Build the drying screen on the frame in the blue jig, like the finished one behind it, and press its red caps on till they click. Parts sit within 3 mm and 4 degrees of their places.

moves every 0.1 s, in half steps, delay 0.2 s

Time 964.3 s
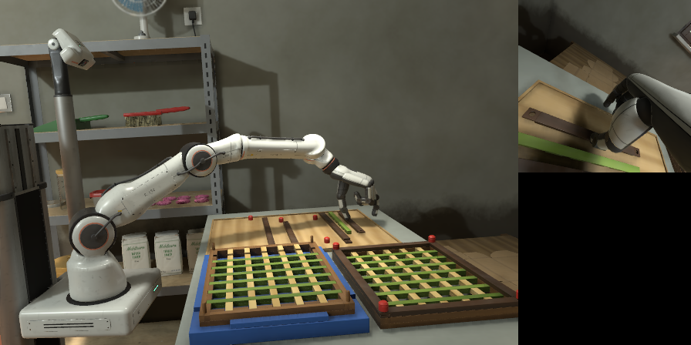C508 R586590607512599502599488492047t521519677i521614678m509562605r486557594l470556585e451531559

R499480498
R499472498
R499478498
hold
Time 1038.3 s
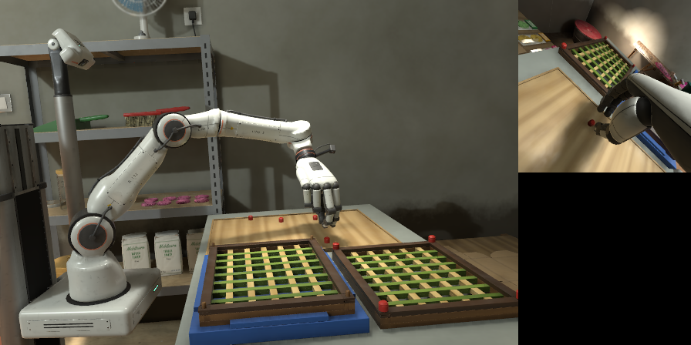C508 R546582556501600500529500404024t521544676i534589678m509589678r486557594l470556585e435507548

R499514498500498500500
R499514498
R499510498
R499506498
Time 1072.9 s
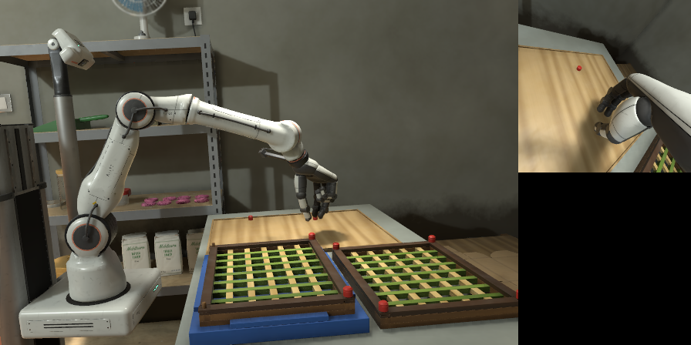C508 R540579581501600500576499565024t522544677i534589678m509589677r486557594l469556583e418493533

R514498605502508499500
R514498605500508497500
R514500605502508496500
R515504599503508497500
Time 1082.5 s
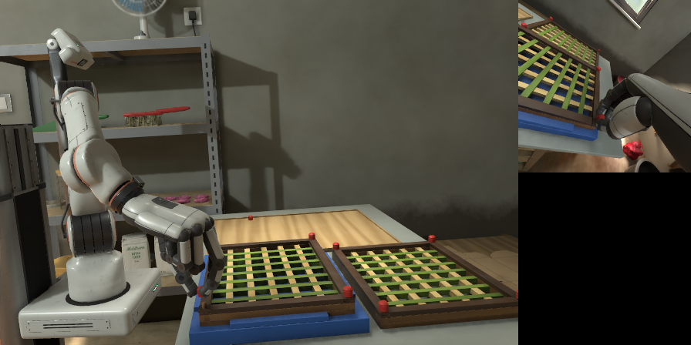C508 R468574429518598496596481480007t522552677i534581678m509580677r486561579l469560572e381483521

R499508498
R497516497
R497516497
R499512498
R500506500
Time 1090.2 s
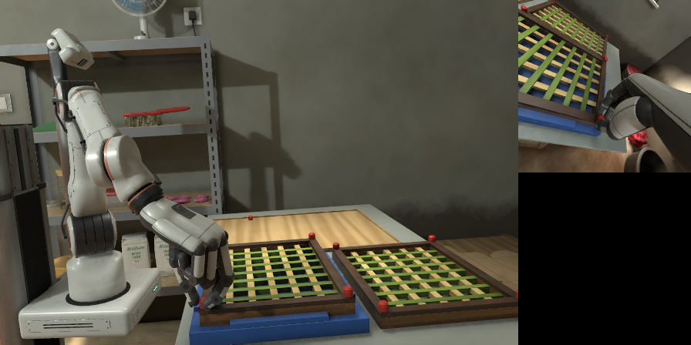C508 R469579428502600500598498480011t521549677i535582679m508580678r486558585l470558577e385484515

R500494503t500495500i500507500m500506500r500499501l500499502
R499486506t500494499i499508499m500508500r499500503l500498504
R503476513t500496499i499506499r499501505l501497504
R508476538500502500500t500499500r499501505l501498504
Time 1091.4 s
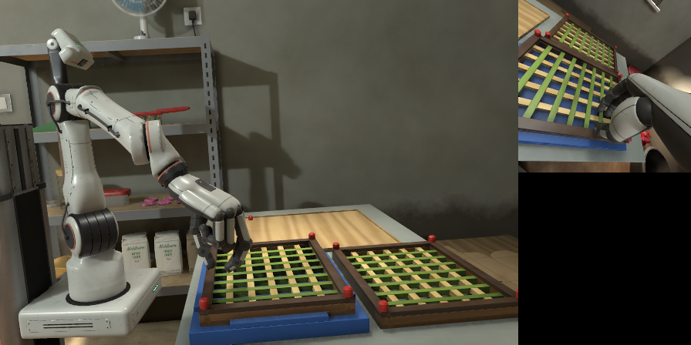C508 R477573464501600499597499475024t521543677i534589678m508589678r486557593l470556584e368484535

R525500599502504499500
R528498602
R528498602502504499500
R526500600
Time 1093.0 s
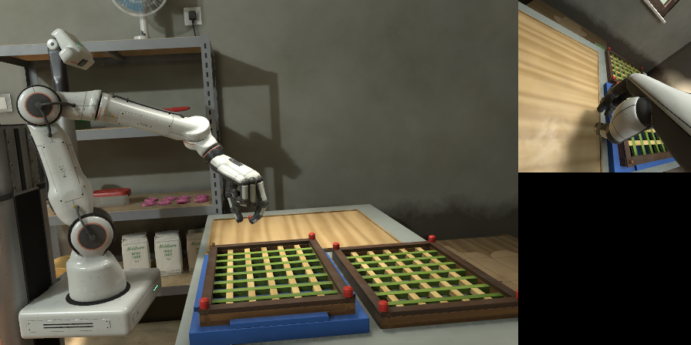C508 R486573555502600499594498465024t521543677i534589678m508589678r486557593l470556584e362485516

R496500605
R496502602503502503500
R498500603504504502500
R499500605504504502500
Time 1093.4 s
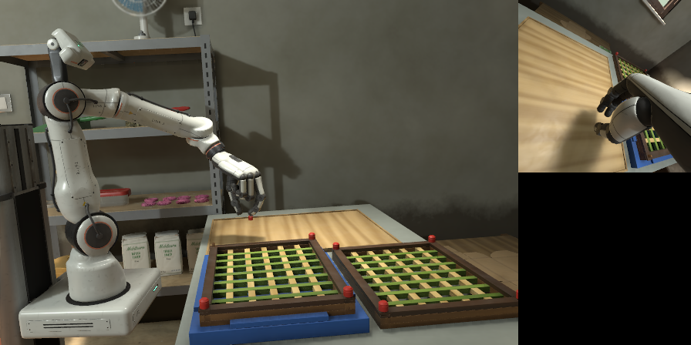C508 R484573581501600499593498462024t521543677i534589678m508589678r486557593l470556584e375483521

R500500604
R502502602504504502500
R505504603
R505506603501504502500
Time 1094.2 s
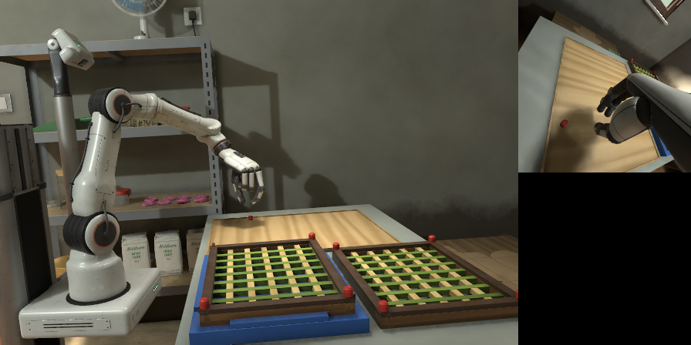C508 R485576627500600499590499457024t521543677i534589678m508589678r486557593l470556584e396489550

R504542551
R502540527504500499500
R499534508
R500520500
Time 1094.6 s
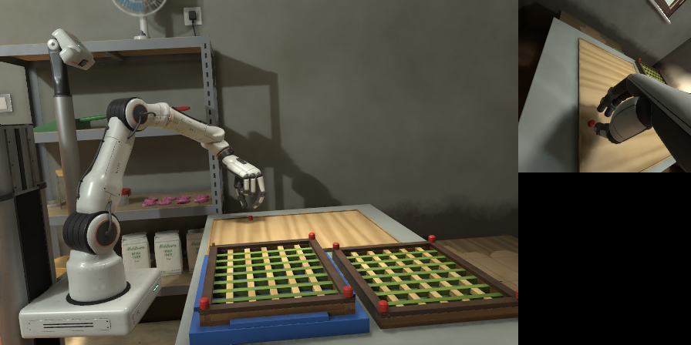C508 R485585638500600500590500455024t521543677i534589678m508589678r486557593l470556584e401494562

R500504497
hold
R499498496500502500500
hold
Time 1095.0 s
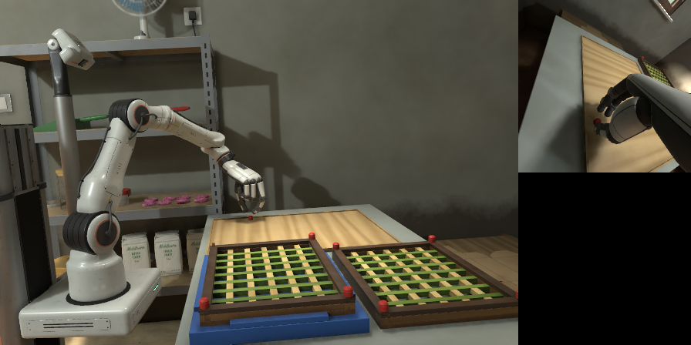C508 R485587638501600501590500455024t521543677i534589678m508589678r486557593l470556584e402494562

R499498498500500500500
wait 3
R499498496
hold
hold
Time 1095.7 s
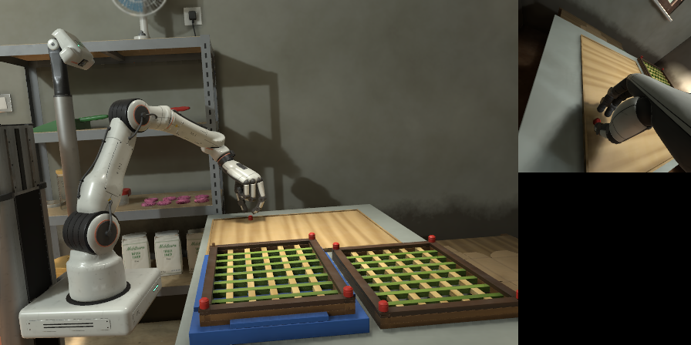C508 R485587637500600500589500455024t521543677i534589678m508589678r486557594l470556584e402494562

hold
R497516497
R495532497
R496532498
R499516498
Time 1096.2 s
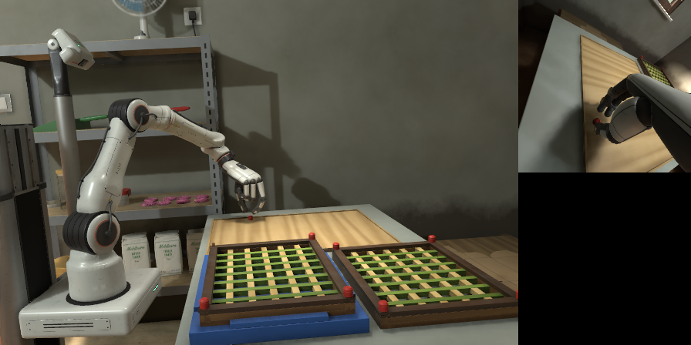C508 R485590637500600500589500455024t521543677i534589678m508589678r486557594l470556584e402495563

R499506498
hold
hold
Rt500506500i500495500m500495500
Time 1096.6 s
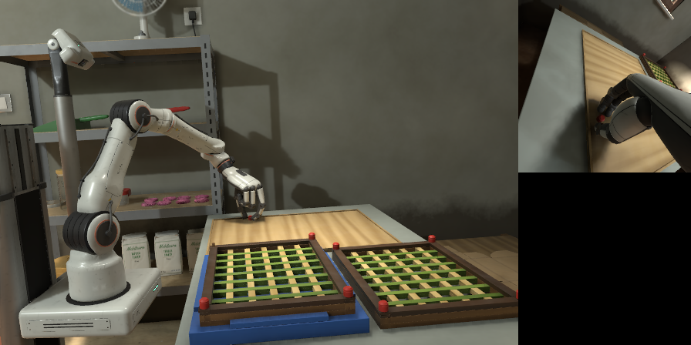C508 R485593637500600501589500455024t521544677i534589678m508589678r486557593l470556584e402495563

hold
Rt500506500i500495500
Rt500506500i500495500m500495500
Rt500505500i500495500m501495500
Rt500503500i500494500
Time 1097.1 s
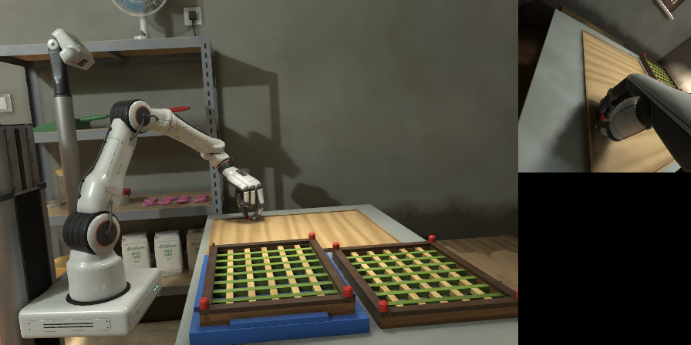C508 R485593637500600501589500455013t521550677i534584678m508584678r486557593l470556584e402495563

Rt501504498i500498499m500499499
Rt501509497i499497498m499498498r500500498l501500498
Rt502514495i499496497m499496497r500500496l501500496
Rt501514496i498494498m500494498r500500496l501501496
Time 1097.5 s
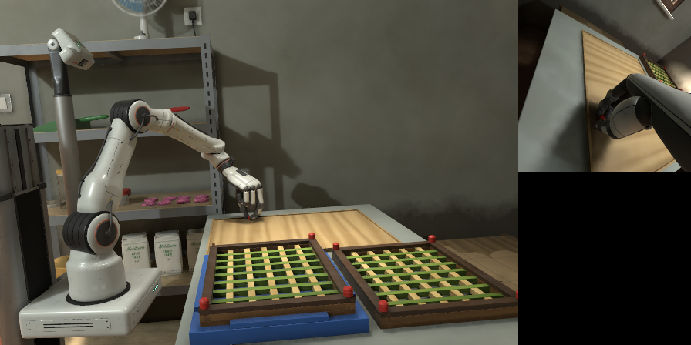C508 R485593637500600501589500455009t521551677i534581678m509582678r486557593l470556584e402495563

Rr500500496l501501496
Rt501512497i498493498m500495498r500500496l501501496
Rr500501496
Rr500501496l500501497
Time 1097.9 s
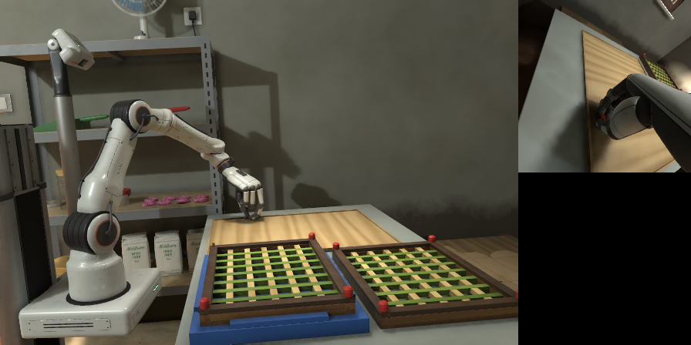C508 R485593637500600500589500455007t521553676i534582678m509582678r486557588l470557579e402495563

Rr500501496l500501497
R500490497
R500474497r499501496l500501497
R498454494502504499500
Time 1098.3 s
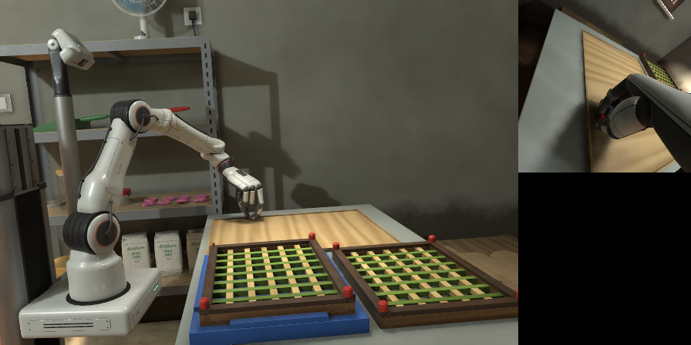C508 R485593637500600500589500455007t521553677i534582678m509581678r486558583l470558575e402495563

R496438485502510499500
R492434465499520498500r500502499l500501499
R487436438497528497500
R482448416497530497500
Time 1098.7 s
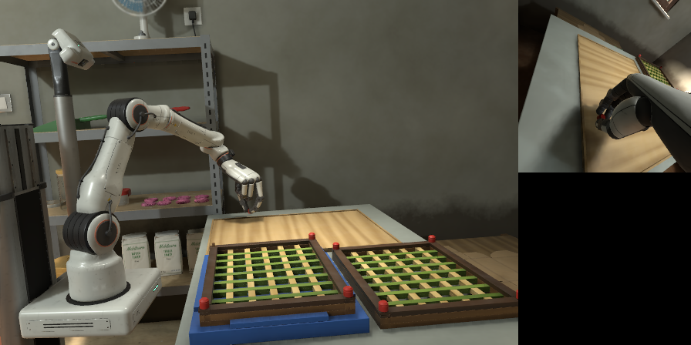C508 R484581634502600501585499448007t521553677i534582678m509581678r486559580l469559573e400493560

R481464402496532498500r499502499
R481480396493534498500
R480492394493534498500
R477496391493534498500
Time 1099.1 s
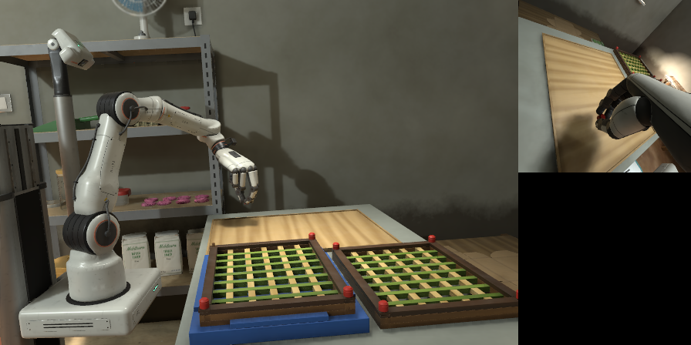C508 R481573617504600499573497432007t521553677i534582678m509581678r486561580l469560572e395488550

R477498394494534499500
R479500393494534499500
R480500394493532498500
R480500394492534499500
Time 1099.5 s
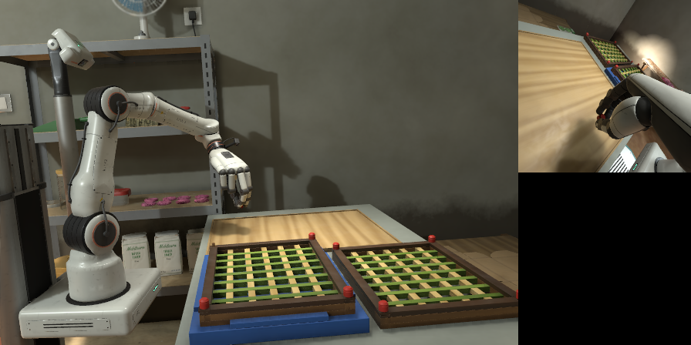C508 R476572590505600496551494414007t521553677i534582678m509581678r485561579l469560572e391485540

R479502393493534501500
R480502392493534501500
R480500392492534499500
R481500393492534499500
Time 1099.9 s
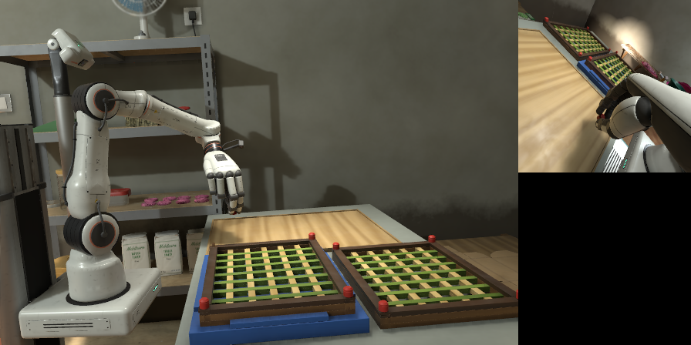C508 R473572570504600492531491405007t521553677i534582678m509581678r485561579l469560572e386484532

R479500393493534501500
R480500394493534501500
R481502396493532501500
R482502400491532502500
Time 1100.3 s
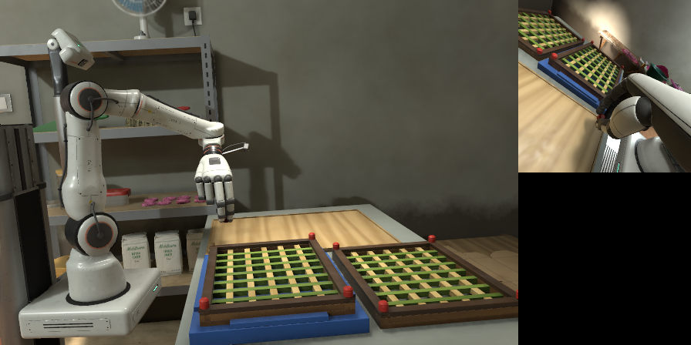C508 R468572547502599488506488401007t521553677i534582678m509582678r485561579l469560572e381483526

R484502415493528501500
R486508433494520502500
R490512451494514502500
R495510473496508501500
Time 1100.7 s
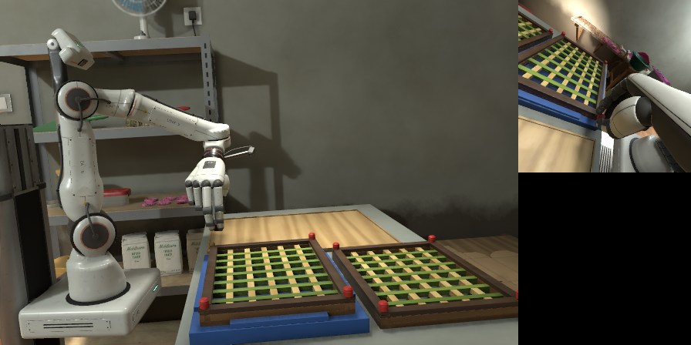C508 R465573527499599485485485402007t521553677i534582678m509582678r485561579l469560572e378483524

hold
hold
hold
R499500498
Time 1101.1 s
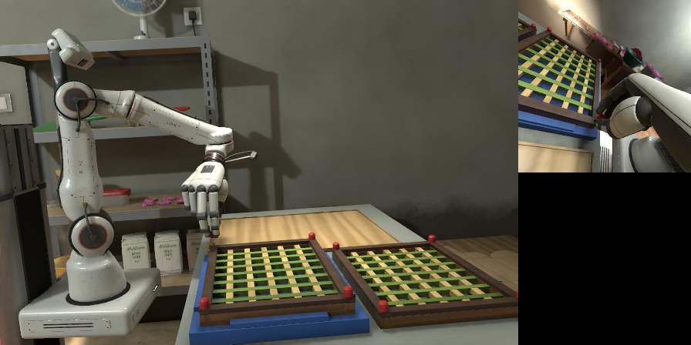C508 R464574522497599484480483403007t521553677i534582678m509582678r485561579l469560572e379483525

hold
R499502498
hold
hold
hold
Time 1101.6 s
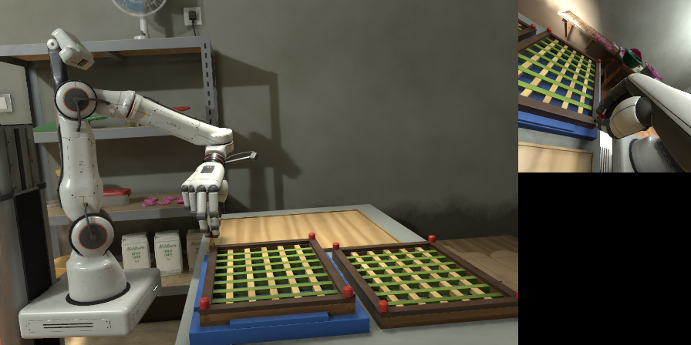C508 R464575522497599483480483403007t521553677i534582678m509582678r485561579l469560572e379483525

R500508497
R500518497
R500518497
R499512498
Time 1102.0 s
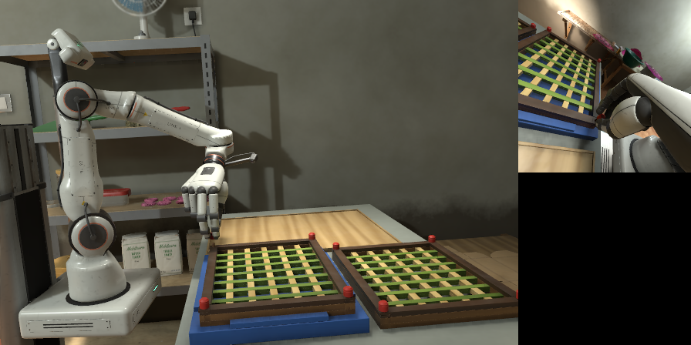C508 R464577522497599483480483403007t521553677i534582678m509582678r485561579l469560572e380483525

R497504497
R499502496
R498502494
R498502494
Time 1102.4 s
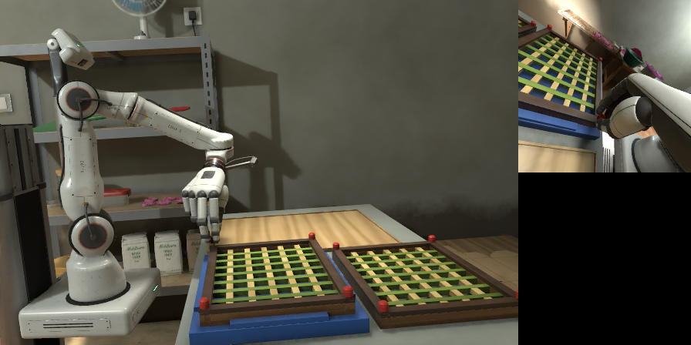C508 R464578522497599483480483403007t521553677i534582678m509581677r485561579l469560572e380483525

R499500496504500499500
R499500496507500499500
R498502494513500497500
R498502494517500496500
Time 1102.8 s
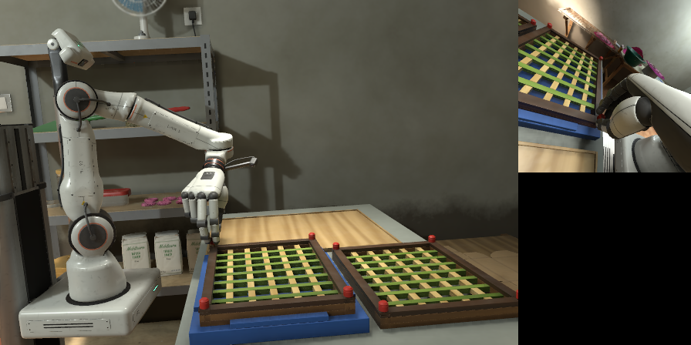C508 R464579521497599486480486403007t521553677i534582678m509581677r485561579l469560572e379483525

R498500494513500497500
hold
Rt500511496
hold
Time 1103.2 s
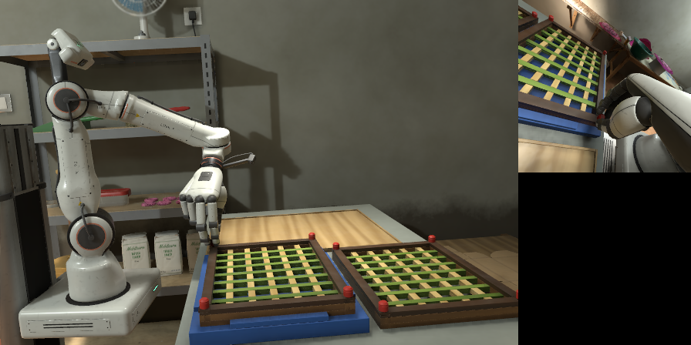C508 R464579521499600495480495402007t521553677i534582678m509581677r485561579l469560572e374483523

Rt500509497i499495498m500496498
R497500497506500498500t500503499i500498499m500499499
R498502494510500497500t501500500i500501500m500501500
R499500496509500498500t500499500i500502500m500501500
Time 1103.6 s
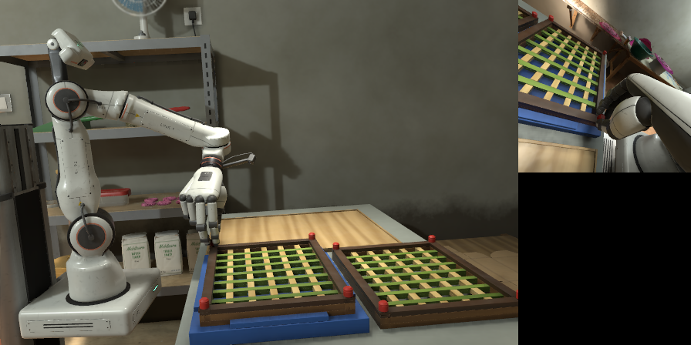C508 R464579521500600496480496402008t521552676i534582678m509582677r485561579l469560572e373483523

Rt500498500i500502500m500502500
Rt500498500i500502500m500503500
R499496498t500498500i500502500
R497488497t500498500r500500501l500500501
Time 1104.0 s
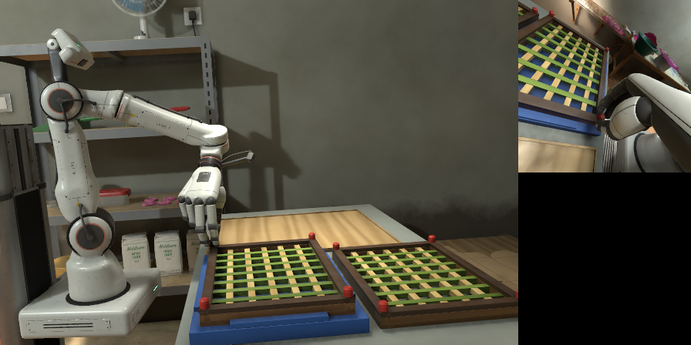C508 R464579520501600500480500402014t521550677i534585678m509585677r485561579l469560572e372483522

R499482496t500503500i500497500m500498501r501496514l501496512
R500484497t500505500i500495500m500496500
R500490497i500495500m500496500
Rt500505500i500494500m500495500
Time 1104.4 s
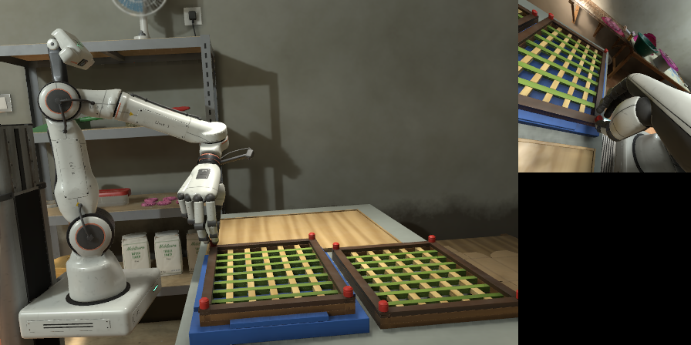C508 R464576520501600500480500402009t521552677i534582678m509583678r486557592l469556583e371484522

Rt500505500i500494500m500495500
R500504500i500494500m500495500
R500510500t500504500i499495500m500495500
R499518498t500502499i499498499m500499499
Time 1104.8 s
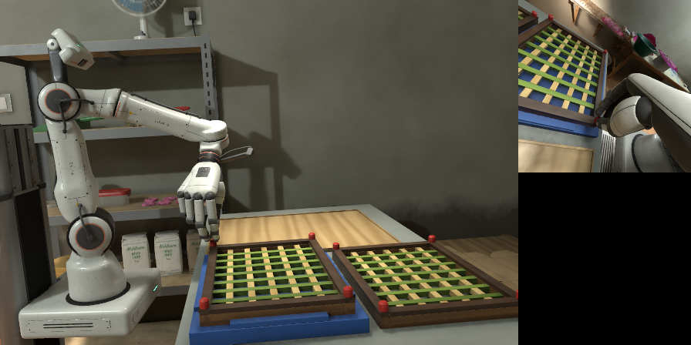C508 R464576520501600500480500402000t521557677i534576678m509577678r486557593l469556584e371484522

R497524500t500506498i499497499m500498499r500500498l501500499
R499530498t501507497i499498498m500497497r500500496l501501496
R499534498t501507498i499497499m500496498
R499534496t501504499i499498499m500496499r500500496l500500496
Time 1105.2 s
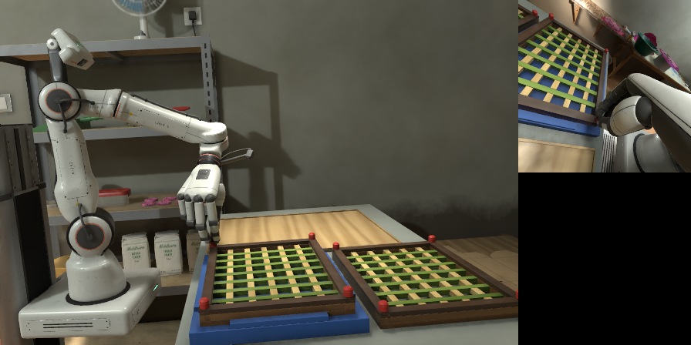C508 R464578520502600500480501402000t521559676i533574678m509578678r486557591l470556582e371483522

Rr500501496l500501497
hold
hold
R497520497
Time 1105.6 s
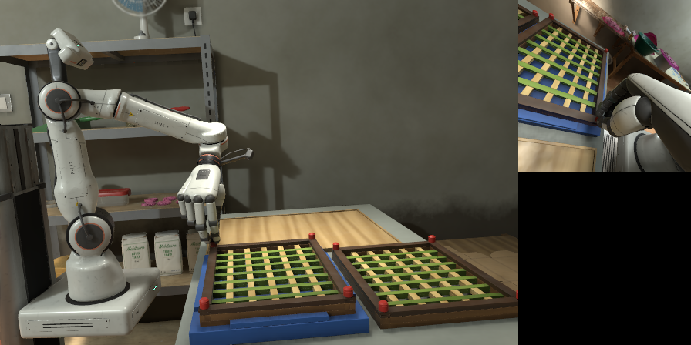C508 R464578520502600500480501402000t521559676i533575678m509578678r486558587l470557578e371483522

R497508497t501503499m500497499
R499500496t500501500i500499500m500499500
R499494496t500499500i500501500m500501500
R497492497t500498500i500501500m500502499
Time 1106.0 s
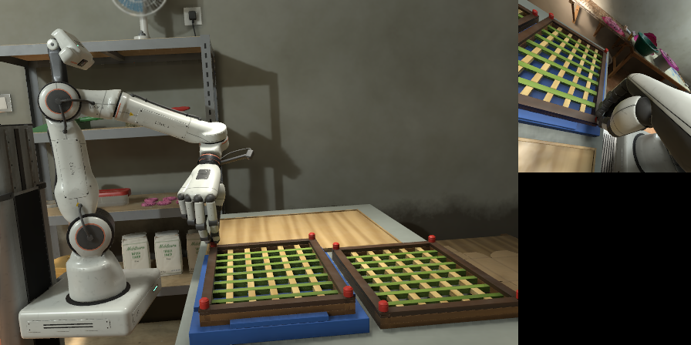C508 R464577520501600501480501402000t521559676i533575678m509578679r486558586l470558578e371484522

R499496498t500498500i500503500m500503499
R500502500t500494500i500508500m500506500r500500502l500499502
R500506500t500491501i500510500m500506500r500500503
R499510498r500499506l500499502
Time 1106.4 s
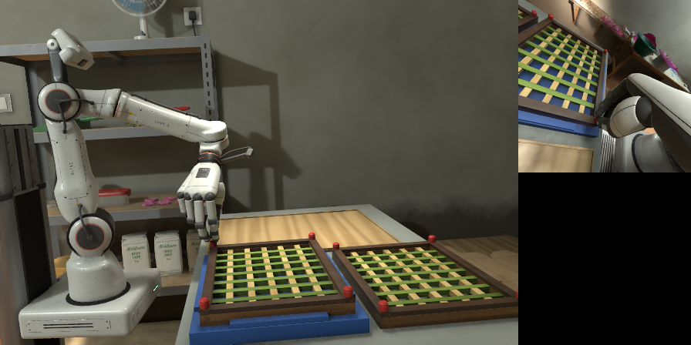C508 R464577520501600500480500402005t521554676i533580678m509583678r486558587l470557579e371484522

R499514498t500495501r499500503l500500502
R502514499r499500503l500500502
R502510499r500500502l500500502
R499506498t500499500r500500502l500500502
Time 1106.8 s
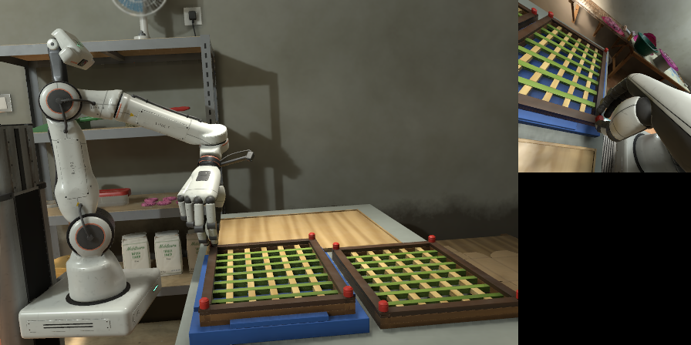C508 R464579520501600500480500402016t521548677i533586678m509586678r486557591l469557581e372484522

Rl501500502
hold
Rt500504500i500498500m500497500l501499502
Rt500506500i500496500m500495500
hold
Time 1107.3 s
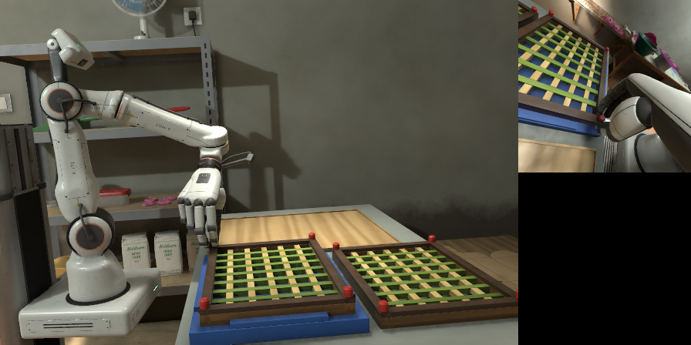C508 R463580520501600500480500402016t521548677i533585678m509585678r486557594l470556584e372483522

Rt500500499i500495500m500495500
Ri500498500m500495500
Rt501503499i501500500m500499500
Rt501509498i500499499m500499499r500500499l500500499
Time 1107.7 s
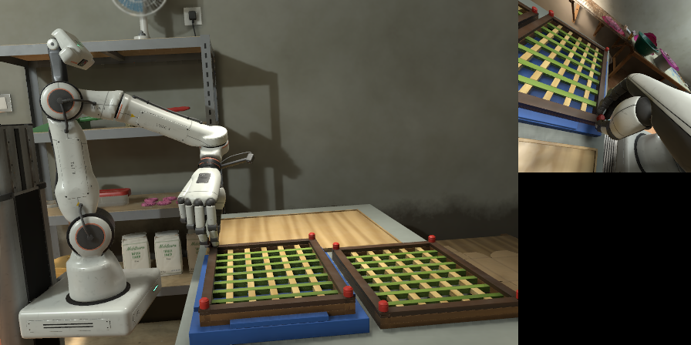C508 R464580520501600500480500402011t521548677i533581678m509580678r486557594l470555585e372483522

Rt501514497i499497499m500498498r500500496l501500496
Rt501512497
R500496497t501512497i499495499m500496498r500500496l501501496
R500492497t501513497i499495498m499495498r500500496l501501496
Rt502514496i499494498m499495497r500500496
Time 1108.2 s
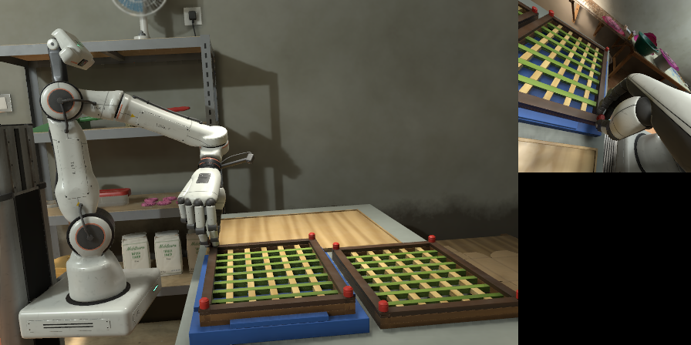C508 R464580520501600500480500402009t521551677i533582678m509580678r486557590l470556581e372483522

Rr500501496l501501497
Rr500501496l500501497
Rm500496498r500501496l500501497
hold
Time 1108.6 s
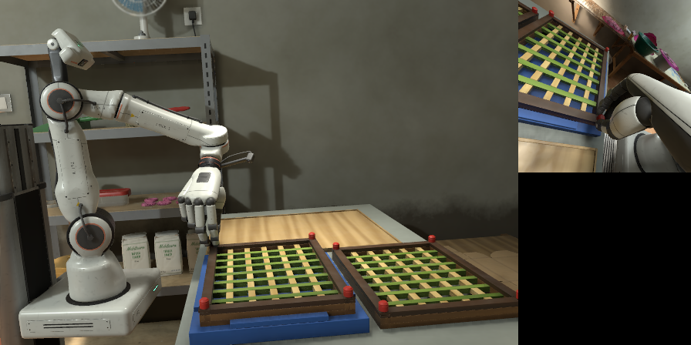C508 R464580520501600500480500402008t521551677i533581678m508579677r486558585l470557577e372484522

R500494497r499501497l500501497
R500492497
hold
Rt501513496r500502499l500501499
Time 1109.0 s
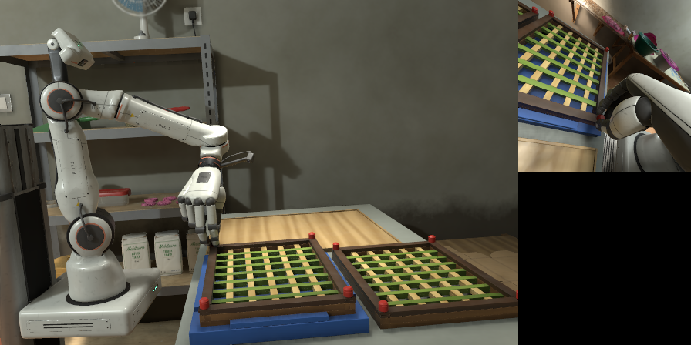C508 R464579520501600500480500402007t521551677i534581678m509579677r486558581l469559573e371484522

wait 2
R499498498t501507498i499497499m500498499
R499500498t501500500i500500501m500499500r500499500l500499500
R500498497t500499500i500501500m500501500
Rt500499500i500502500m500502500
